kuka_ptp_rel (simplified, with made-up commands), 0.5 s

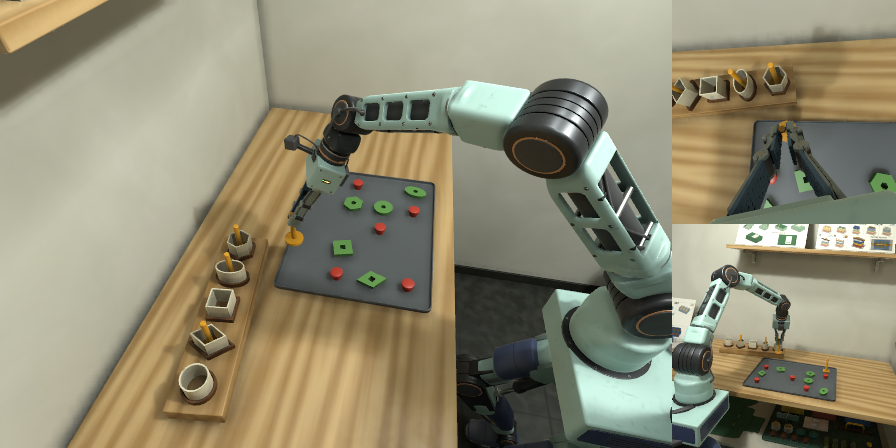R joints -3 38 -36 85 -129 -51 -68, 665 -161 968, 43 12 -90, 28 -96 0, 11. Torso joints 302. Base. Camera 454 461 1606, 13 -69 -71, -98 -20 1

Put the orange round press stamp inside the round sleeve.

PTP_REL {A1 -12.49, A2 -3.04, A3 -1.05, A4 1.41, A5 -4.02, A6 2.25, A7 10.25}
GRIP(0.0)
